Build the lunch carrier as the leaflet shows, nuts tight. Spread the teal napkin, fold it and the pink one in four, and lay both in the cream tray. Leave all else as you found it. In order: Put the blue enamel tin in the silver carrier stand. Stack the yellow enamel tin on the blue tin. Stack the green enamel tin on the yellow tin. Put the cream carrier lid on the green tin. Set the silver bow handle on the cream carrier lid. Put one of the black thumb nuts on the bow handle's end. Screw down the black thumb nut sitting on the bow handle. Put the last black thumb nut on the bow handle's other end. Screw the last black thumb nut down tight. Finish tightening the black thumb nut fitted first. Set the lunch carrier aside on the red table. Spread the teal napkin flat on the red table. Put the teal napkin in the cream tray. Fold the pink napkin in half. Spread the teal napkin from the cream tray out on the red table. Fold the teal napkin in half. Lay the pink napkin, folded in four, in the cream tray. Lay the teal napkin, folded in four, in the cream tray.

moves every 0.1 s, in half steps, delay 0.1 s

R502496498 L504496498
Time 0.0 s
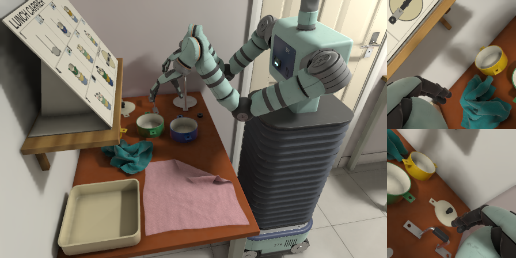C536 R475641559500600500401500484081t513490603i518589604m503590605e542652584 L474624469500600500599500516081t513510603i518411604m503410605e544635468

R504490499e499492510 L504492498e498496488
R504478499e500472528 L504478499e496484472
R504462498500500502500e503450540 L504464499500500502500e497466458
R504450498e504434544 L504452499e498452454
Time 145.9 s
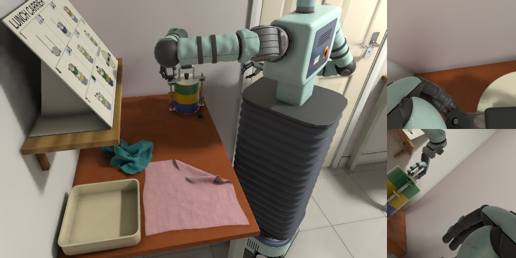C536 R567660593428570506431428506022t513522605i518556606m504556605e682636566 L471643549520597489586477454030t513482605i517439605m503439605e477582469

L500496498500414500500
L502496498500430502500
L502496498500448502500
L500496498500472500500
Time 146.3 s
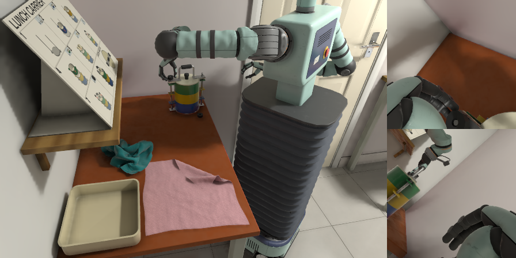C536 R567660593428570506431428506022t513522605i518556606m504556605e682636566 L470643549522597503597477513030t513482605i517439605m503439605e477579478

hold
hold
L502496500500502500500t500497500i501503500m501503500
L504496499502506500500t500494500i501505500m501505500
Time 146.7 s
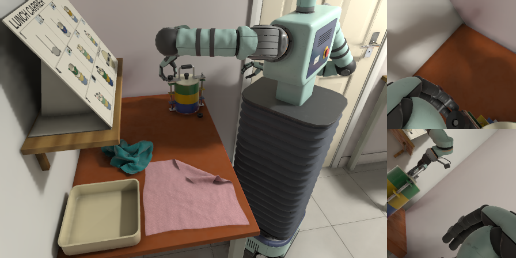C536 R567659593428570506431428506022t513522605i518556606m504556605e683636566 L470642549522597505594477525030t513482605i517439605m503439605e477578480

L502496500502512502500m500505500
L502498498500518502500t500497500m500505500
L502498498500530500500t500494498i499503499m500502499
L502498500500542498500t500488497i499507498m500503498
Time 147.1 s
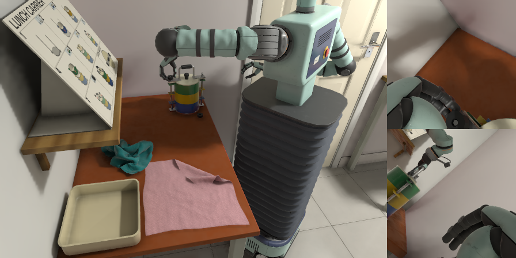C536 R567659593428570506431428506022t513522605i518556606m504556605e683636566 L470642549521598504596478516024t513479605i518442606m503443606e477578478

L502498500500558500500t500483495i499510497m500505498
L504498499500572500500t500486496i500508498m500504498
L502496500500578500500t500485496i500509498
L502498500500580500500i500510497m501505498
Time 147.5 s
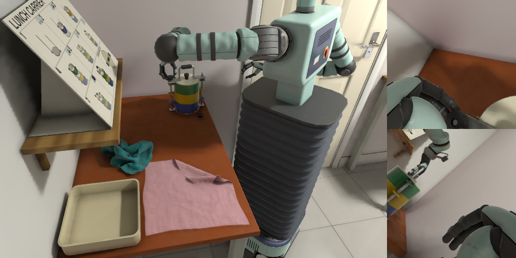C536 R567659593428570506431428506022t513522605i518556606m504556605e683636566 L471642549522597494594478475022t514478604i518443605m503443605e477581472

L502498498502580500500
L502496498502578500500t499485495
L504496498500578500500
L504496498500578500500
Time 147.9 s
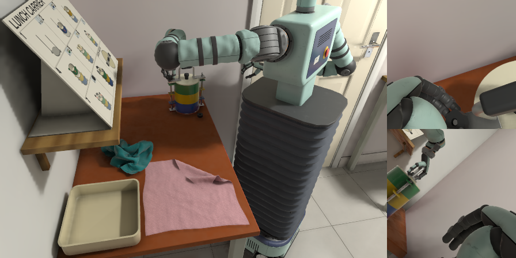C536 R567660593428570506431428506022t513522605i518556606m504556605e682636567 L471642549514598483564478426022t514478604i518444605m504443605e477584465

L502498498500578500500
L502496498500576500500
L502496498500562498500
L502496498500546498500
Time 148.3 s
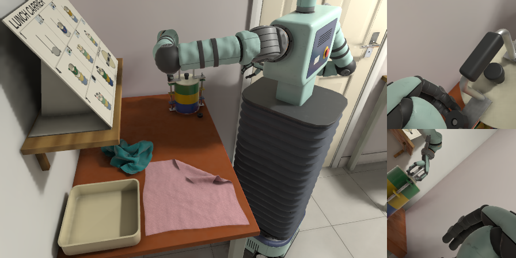C536 R567659593428570506431428506022t513522605i518556606m504556605e682636566 L471642549502598478512478403022t513478604i519444605m504443605e478586463

L500496498500524500500
hold
hold
L500496498498498500500t499489497i499507498m500504499
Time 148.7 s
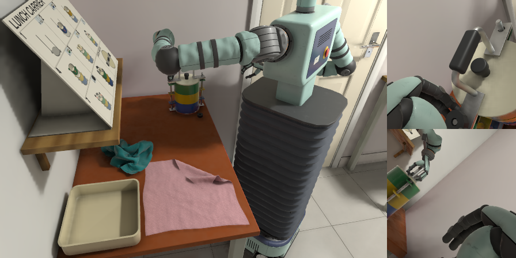C536 R567660593428570506431428506022t513522605i518556606m504556605e682636566 L471643549498598478491478403022t514478604i519444605m504443605e478587464

L500496498498494500500t500496499i500502499m500501499
L500496500500484500500t500501500i500499500m500499500
L500496500500472500500t500501500i500499500m500499500
L500496498500454500500t500502500i500498500m500498500
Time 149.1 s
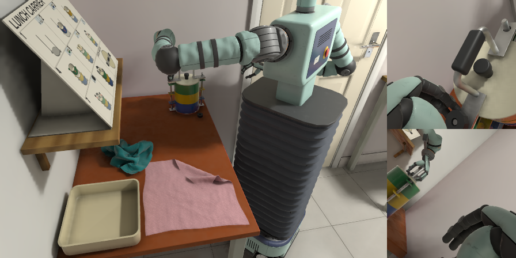C536 R567660593428570506431428506022t513522605i518556606m504556605e682636566 L471642549500598478500478402025t513479604i519443605m504442605e478587464

L500498498500438500500t500502500i500498500m500497500
L500498498500424500500i500498500
L500496498500414500500
L498496498500412500500m500501500
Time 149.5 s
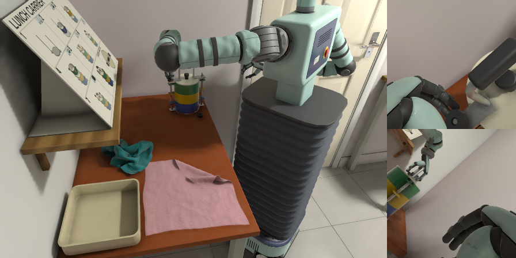C536 R567660593428570506431428506022t513522605i518556606m504556605e682636566 L471643549510597480546478414029t513481604i519440605m504439605e477585463

L498496500500412500500t500501500m500501500
L500496500500410500500i499500500m500500501
L502496498500410500500m500499500
L502496498500410500500i499499500m500499500
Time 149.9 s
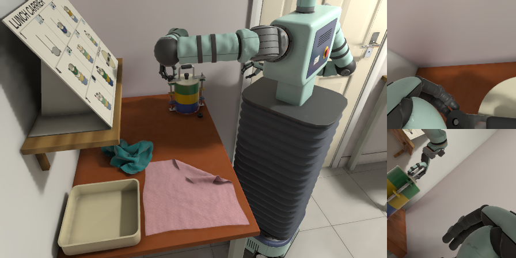C536 R567660593428570506431428506022t513522605i518556606m504556605e682636566 L470642549521597491590477462030t513482604i518440605m504439605e477582469

L499496496500414502500
L502496498500430502500
L502496498500448500500
L500498498500472500500
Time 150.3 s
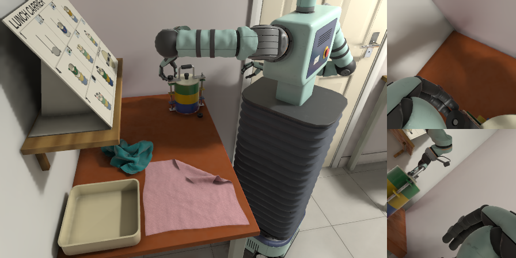C536 R567660593428570506431428506022t513522605i518556606m504556605e682636566 L470642549522598504596478517031t513482604i518439605m504439605e477578478

L502498498
hold
hold
L502496500500502500500t500498500i500502500m500502500
L502496500502506500500t500496500i500504500m500505500
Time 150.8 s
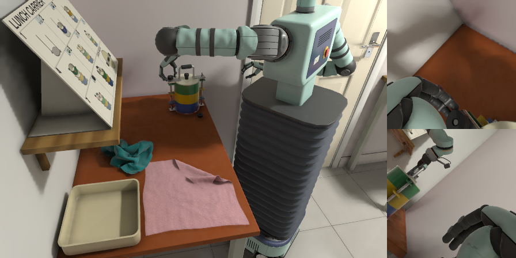C536 R567659593428570506431428506022t513522605i518556606m504556605e683636566 L470642549521598505594478525031t513482604i518439605m504439605e477577480

L502496500502512500500
L502498498500518500500t499496500i500504500m500505500
L502498500500530500500t499500500i500499500m500501500
L502498500500542500500t500494499i500503499m500502499
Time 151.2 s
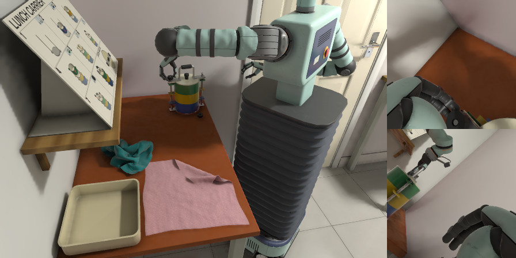C536 R567659593428570506431428506022t513522605i518556606m504556605e683636566 L470642549522597504596478516025t513479604i518442605m504442605e477578478

L502498500500558500500t500488497i500507498m500503498
L504498499500572500500t501484495i500510498m500505498
L502496500500578500500t500486496
L502496500500578500500t500486496m500506499
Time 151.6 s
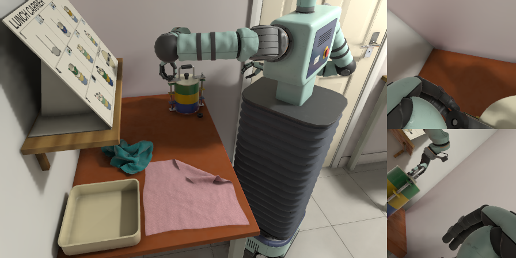C536 R567659593428570506431428506022t513522605i518556606m504556605e683636566 L471643549522597494594478475022t514477604i518443605m503443605e477581472

L502496498502578500500t499486496i499509498
L502498498502580500500
L502498498500580500500m501506498
L504498498500578500500
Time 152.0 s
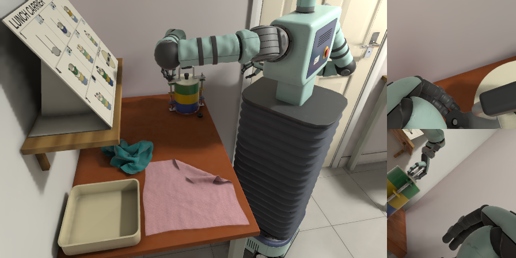C536 R567660593428570506431428506022t513522605i518556606m504556605e682636567 L471642549514598483564478426021t514477604i518444605m503443605e477584465

L502498498500578498500
L501498496500576498500
L502496498500562500500
L502496498500544500500
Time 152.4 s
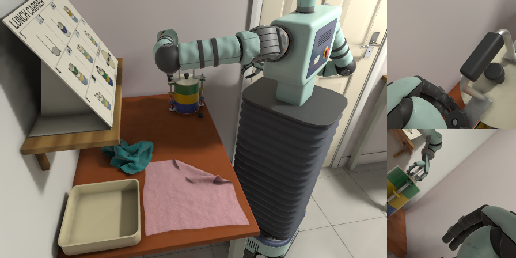C536 R567660593428570506431428506022t513522605i518556606m504556605e682636566 L471643549503598478512478403021t514477604i518444605m504443605e478586463

L502498498500524500500
L500498498
hold
hold
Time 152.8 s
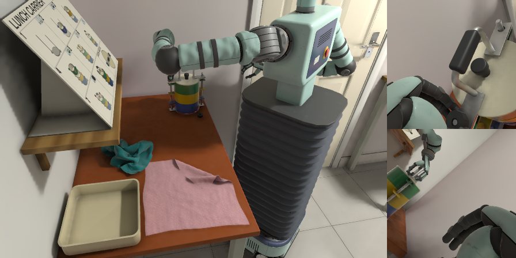C536 R567660593428570506431428506022t513522605i518556606m504556605e682636566 L471643549498598478491478403021t515477604i518444605m504443605e478587464

L500498498498496500500t499493498i500504499m500503499
L500496498498492500500t501500500i500500501m500501500
L500496498500484500500t500501500i500499500m500499500
L500498498500474498500t500501500i500498500m500498500
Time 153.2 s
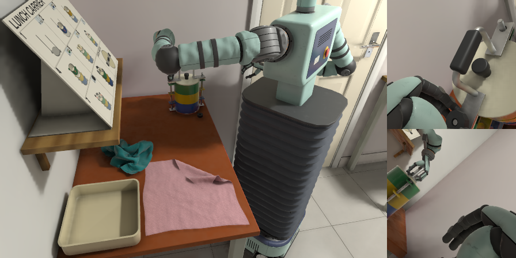C536 R567660593428570506431428506022t513522605i518556606m504556605e682636566 L471642549498597478494478403023t515478604i518443605m504443605e478587464

L500498498500456500500t500502500m500498500
L500498498500438500500t500503500i500497500m500497500
L500496498500424500500e499492504
L500496498500416500500
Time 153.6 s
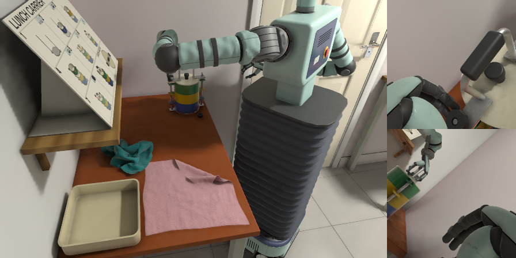C536 R567660593428570506431428506022t513522605i518556606m504556605e682636566 L471643549506597478525478406027t515480604i518440606m504440606e477585463

L500496498500412500500
L500496500500410500500t499501500
L500496500500410500500
L500496498500410500500
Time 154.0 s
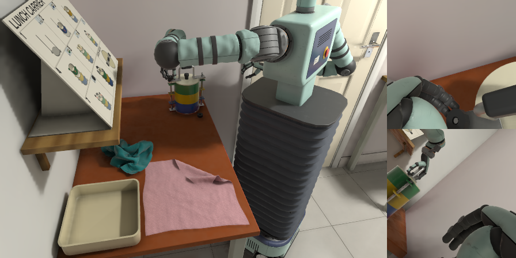C536 R567659593428570506431428506022t513522605i518556606m504556605e683636567 L471643549518597486577477441031t514482604i518439606m504439605e477583467

L500496498500410500500t499500500
L500496498500414500500t499500500
L502496498500430502500
L502496498500450502500
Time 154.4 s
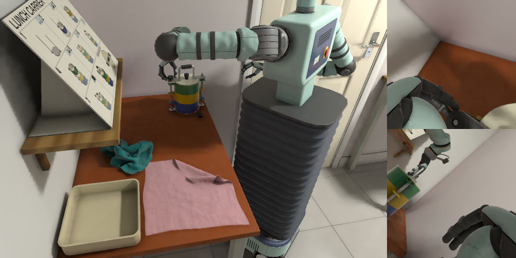C536 R567660593428570506431428506022t513522605i518556606m504556605e683636567 L470643549523597500597477502031t513482604i518439606m504439605e476580476

L502496498500472500500
hold
hold
hold
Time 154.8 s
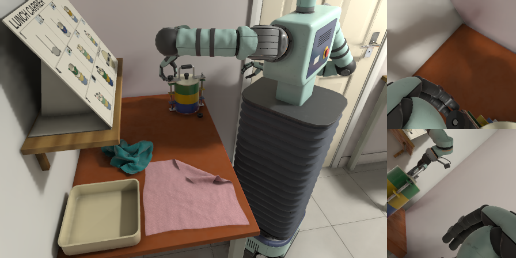C536 R567659593428570506431428506022t513522605i518556606m504556605e683636567 L470642549522597506594478525031t513482604i518439606m504439605e477578480

L500498498500504500500t500495500i499506500m500505500
L502498500500508500500
L502496500500512500500i500506500m500505500
L502496498502518500500t499500500i500502500m500501500
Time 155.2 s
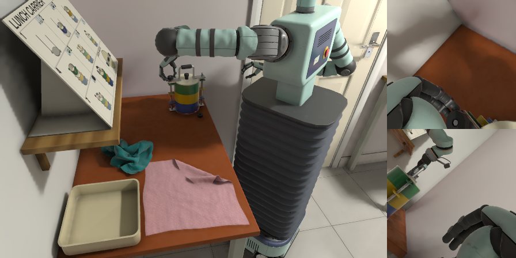C536 R567659593428570506431428506022t513522605i518556606m504556605e683636567 L470643549522597505595478522026t513480604i518442606m504442606e477578479

L504498499502530500500t500494499i500506499m500502499
L504498499500542500500t500487497i499509497m500504498
L502496500500558500500t501484495i499512496m500506497
L504498499500572500500
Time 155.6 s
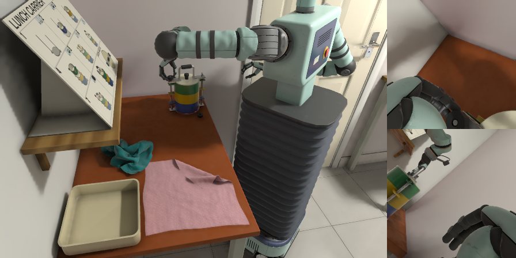C536 R567659593428570506431428506022t513522605i518556606m504556605e683636567 L470643549523597500597477501023t513478604i518443606m503443605e476580476

L504496499500578500500t500484495i500512496m500507498
L504496498500578500500m500506499
L502496498502578500500t499485496
L504496499502580500500i499512497
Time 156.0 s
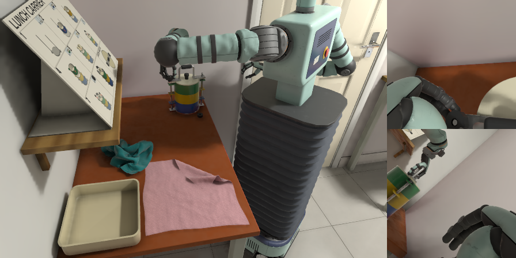C536 R567659593428570506431428506022t513522605i518556606m504556605e683636567 L471643549520597489586477455021t514477604i518444605m503444605e477583468

L504496498500580500500
L504496498500578500500
L502498498500578500500
L501498496500576500500
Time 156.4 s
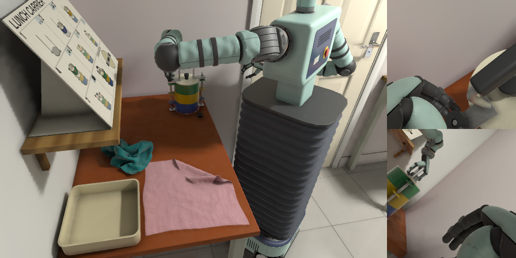C536 R567659593428570506431428506022t513522605i518556606m504556605e683636567 L471643549508597479539478411021t514477604i518444605m503444606e477585464

L501496496500562500500
L499498496500546498500
L500498498500524498500
L500496498500508500500
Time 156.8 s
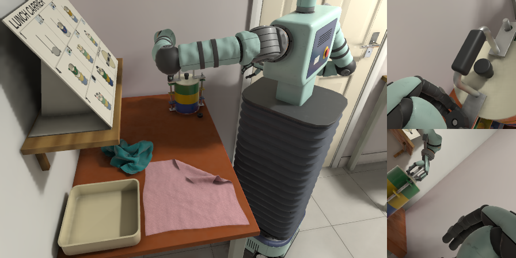C536 R567660593428570506431428506022t513522605i518556606m504556605e683636567 L471643549498598478494478403021t514477604i518444606m503444606e478587464

hold
hold
L499498496498496500500t498488497i500509498m501505499
L499498496498492500500t499496499i500503499m500502499
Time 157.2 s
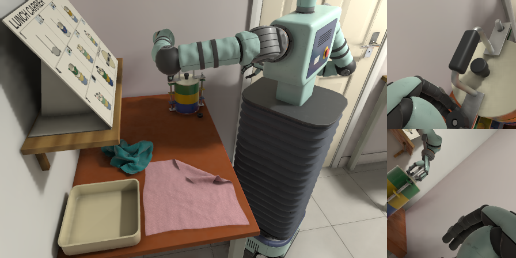C536 R567660593428570506431428506022t513522605i518556606m504556605e683636567 L471643549497598478490478403021t514477604i518444606m503444606e478588464

L498496498500484500500t500501500i500499500m500499500
L498498498500472498500t500501500m500499500
L498498496500454498500t500502500i499498500m500498500
L499498496500438500500t500502500i499498500m500498500
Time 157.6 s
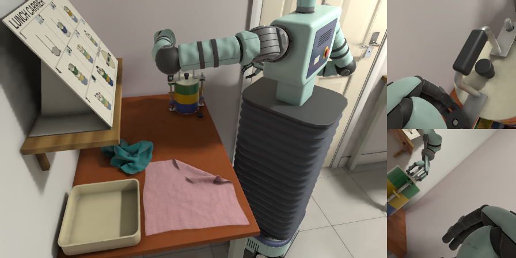C536 R567660593428570506431428506022t513522605i518556606m504556605e683636567 L471643549501598478502478402024t514479605i518442606m503442606e478587464

L500498498500424500500t500504500i499497500m500496500
L498496498500414500500t500502500i500497500
L498496498500410500500
L500496498500410500500i500499500
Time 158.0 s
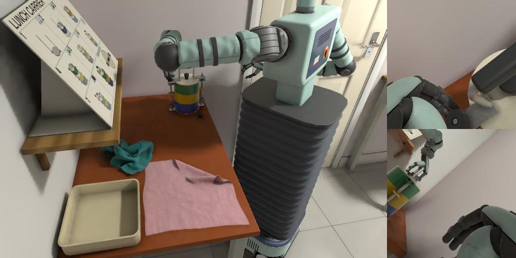C536 R567660593428570506431428506022t513522605i518556606m504556605e682636567 L471643549512597481553478418031t514482605i517439606m503439606e477584464

L502496498500410500500t499500500m500500499
L500496500500410500500i500501500
L500496498500410500500m501501500
L502496498500414500500
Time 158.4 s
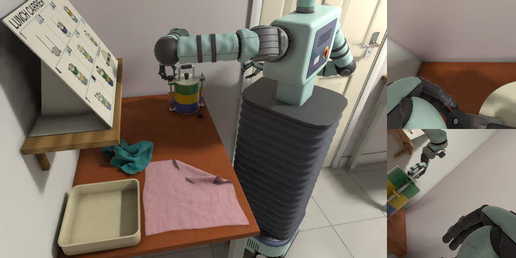C536 R567660593428570506431428506022t513522605i518556606m504556605e682636567 L470643549522597493593477470032t513482604i517438606m503438605e477581471

L502496498500430500500
L500496498500450502500
L500496498500472502500
hold
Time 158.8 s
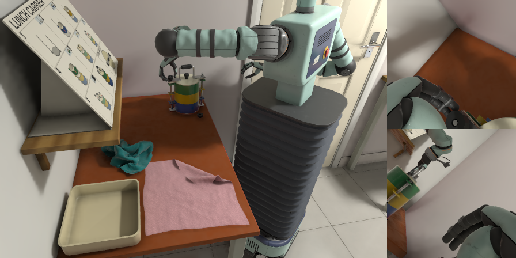C536 R567660593428570506431428506022t513522605i518556606m504556605e683636567 L470643549522597505595478521031t513482604i518439606m504439606e477578479

hold
hold
hold
L504498499500504500500t500495500i500507500m500506500
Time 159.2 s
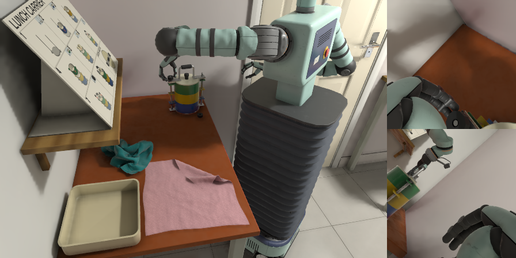C536 R567659593428570506431428506022t513522605i518556606m504556605e683636567 L470643549521598506594478525031t513482604i518439606m504439606e477578479

L504496499500508498500
L502496498500512498500t500495500i500507500m500506500
L502496498500518500500t500499500i500504499m500502499
L504496499500530500500t500493498i500507498m500503498
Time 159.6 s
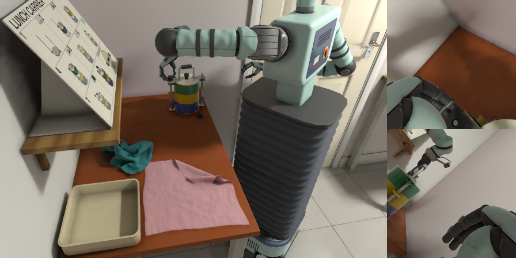C536 R567659593428570506431428506022t513522605i518556606m504556605e683636567 L470643549522597504596477518024t513480605i518443606m504443606e477578479

L504498499500542500500t500487497i500511497m500504498
L504498499502558500500t500483495i499513496m500506498
L504496499502572500500t500484495
L504496499500578500500i499513496m500507498
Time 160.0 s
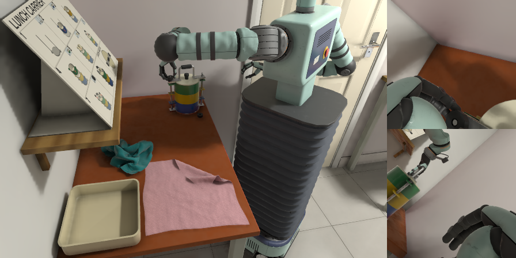C536 R567659593428570506431428506022t513522605i518556606m504556605e683636566 L471643549522597496596477482022t514477604i518444606m504443605e476580474

L504496499500580500500
L504496498502578500500
L504496498502578500500
L504496498500580500500
